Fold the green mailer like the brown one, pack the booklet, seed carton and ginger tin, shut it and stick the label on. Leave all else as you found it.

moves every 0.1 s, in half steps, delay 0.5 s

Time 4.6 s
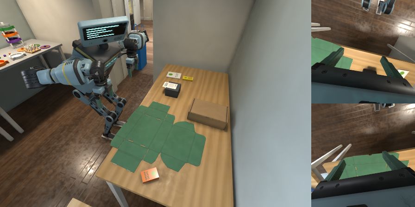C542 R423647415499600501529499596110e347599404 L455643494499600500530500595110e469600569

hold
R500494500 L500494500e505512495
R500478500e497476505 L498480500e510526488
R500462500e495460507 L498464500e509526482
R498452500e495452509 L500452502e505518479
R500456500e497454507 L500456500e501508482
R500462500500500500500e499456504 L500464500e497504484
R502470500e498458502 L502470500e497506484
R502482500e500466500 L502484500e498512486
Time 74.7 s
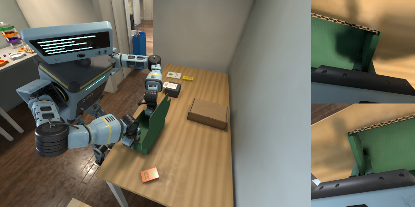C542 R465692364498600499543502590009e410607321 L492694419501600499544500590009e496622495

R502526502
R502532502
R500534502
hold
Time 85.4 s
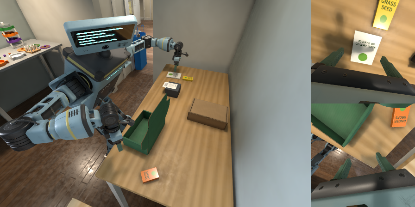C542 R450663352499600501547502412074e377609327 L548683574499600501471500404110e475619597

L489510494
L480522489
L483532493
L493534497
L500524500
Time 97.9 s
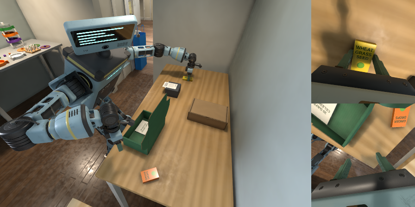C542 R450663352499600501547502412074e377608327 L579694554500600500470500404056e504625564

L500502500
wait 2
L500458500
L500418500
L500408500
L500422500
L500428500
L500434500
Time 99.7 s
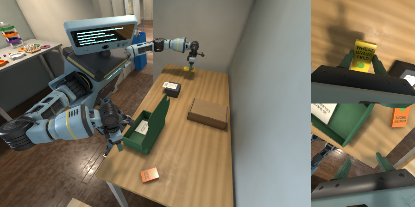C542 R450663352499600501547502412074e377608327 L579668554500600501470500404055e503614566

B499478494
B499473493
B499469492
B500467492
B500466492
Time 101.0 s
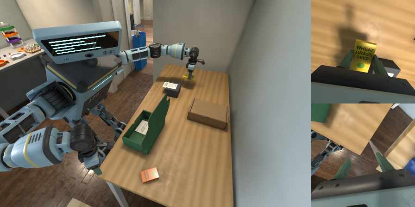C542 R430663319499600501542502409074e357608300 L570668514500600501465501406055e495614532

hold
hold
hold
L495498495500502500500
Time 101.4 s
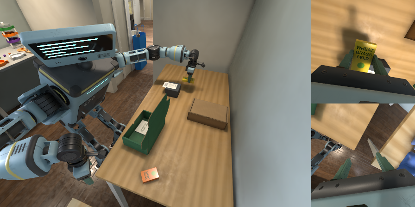C542 R427663314499600501541502409074e353608294 L569668507500600501464501407055e494614525

L473498472500510500500
L447498448500520500500
L432496434500534500500
L427496427500552500500
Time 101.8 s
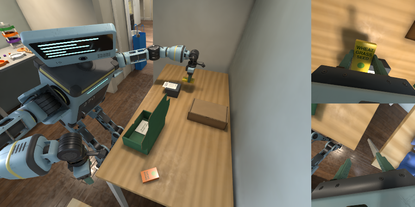C542 R427663314499600501542502409074e353608295 L569668508500600501464500407055e494614525

L424498423500568500500
L423500424500574502500
L423500424500574502500
L423500424500574502500e498494502
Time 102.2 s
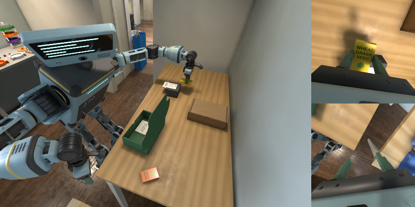C542 R427663314499600501542502409074e353608295 L559667499500600501451501413055e490614532

L423500424498574502500e502490498
L423498424498574502500
L421500424500574500500
L421498426500574500500
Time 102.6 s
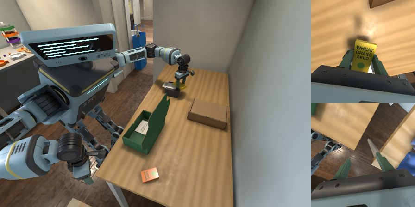C542 R427663314499600501542502409074e353608295 L543667482501600501414501449055e488615536

L421500428500574502500
L421500428500574502500
R510500498500510500533 L426500423500572500500
R532500497500532500500 L440500417500572500500e528490437
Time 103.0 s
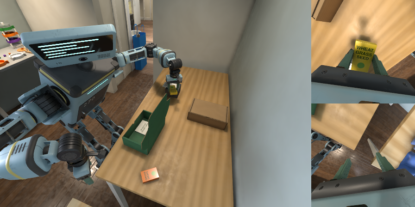C542 R427663314499600501542502409074e353609295 L526667466501600500400501502055e489614534

R552502493500550500500 L450500409500572500500e530492424
R558504494500556500500 L454500406500574502500e528492414
R554504495500556500500 L452502409500574502500
R552502495500556500500 L454498408498572500500
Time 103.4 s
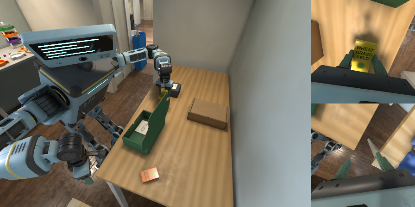C542 R428663314499600501539501408081e354609294 L509667451500600501416500555055e493614526

R554502497500556500500 L454498406498572500500
R555504499500556500500 L454500408500572500500
R553504499500556500500e550482510 L454500408500574500500e502496402
R551504500500556500500 L454500408498574500500e497498405
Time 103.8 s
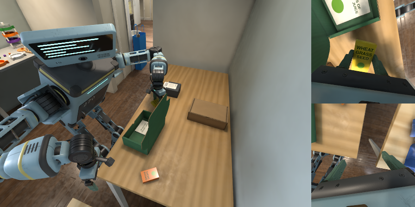C542 R441664313499600501495501400107e365604294 L497667429500600501464499593055e499612508

R551504500500556500500 L454498404498562498500e488498401
R551506502500556500500 L450500395500540498500e480502392
R551504502498556498500 L447502385500522500500e468498382
R547512502500556500500 L445518387
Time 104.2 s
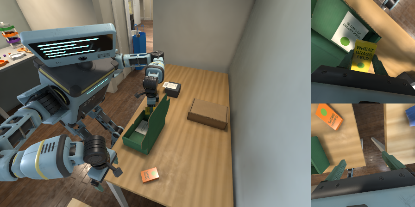C542 R451664313498600501459500409107e376601296 L488667411499600501511499599055e501612487

R551502504500556498500 L460518407
R552512506500556500500 L484528452
R558512507500546500500 L504538485
R569520511500524500500 L508558499
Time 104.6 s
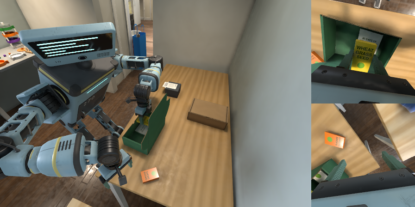C542 R462666313498600501425499434107e387599299 L477668389499600501544500590055e496612463

R576530516 L502574502
R573540522 L500578502
R559548529 L500570502
R546560533 L500552500
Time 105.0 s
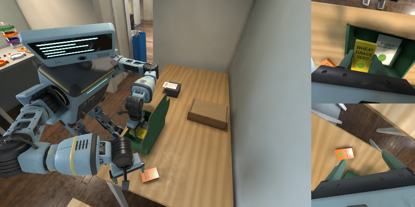C542 R473668314499600501405499467107e398599303 L472673376499600501544500590055e491615451

R529554528 L500530500498500500513
R512528514 L500512500
R503506504
hold
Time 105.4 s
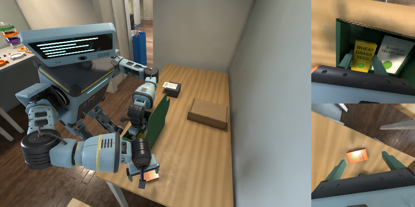C542 R489678319499600501405499470107e414605311 L473691376499600501544500590055e491624451

hold
hold
hold
R498520511500500500497 L500460500
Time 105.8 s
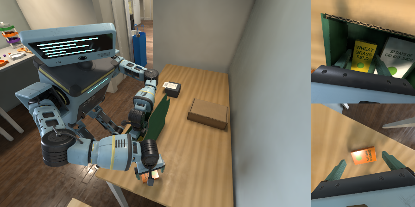C542 R492683322499600501405499470107e418609314 L473693376499600500544501590068e491626451

R497540521 L500422500
R497542519500500500497 L502406500
R499532506 L503410508502498500507
R500526500500500500497 L513422544502492500500
R500526500 L527440587500486500500
R500516502498500500497 L537468613500482500500e539474611
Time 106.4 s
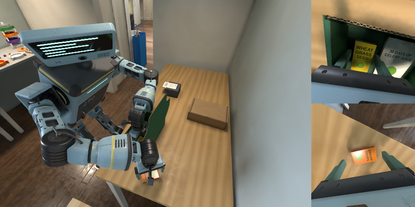C542 R492687324499600501405499470104e419610314 L473685376499600500544501590068e491622451

L540490621500478500500
R500500500500500500497 L539498623500476500500
L539496623500476502500
R500502500500500500497 L539492623502476502500
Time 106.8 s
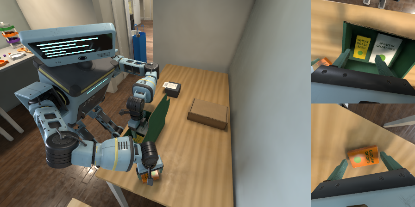C542 R491693325499600501405499470098e420614314 L475670383499600500540500591075e495613461

L539488625502474500500
R500500500500500500497 L539482625502474500500e480490627
Re502494502 L539480623500478500500e468492625
R500500500500500500497 L538480621500486500500e460496624
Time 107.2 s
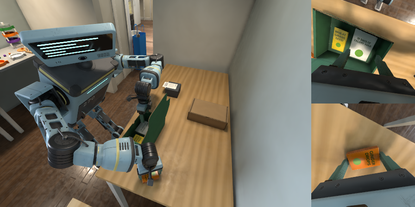C542 R492694325499600500405499470092e420614315 L484666411500600499523501597075e501612488

L537482615502492500500
R500500500 L522490571
L508496525
L502500500
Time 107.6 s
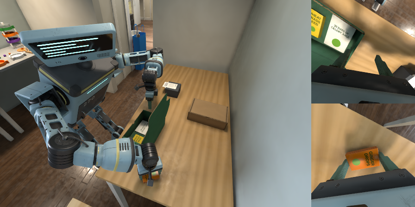C542 R492695325499600500405499470086e420614315 L493663438500600500505500600075e497611515

hold
hold
hold
L500500500
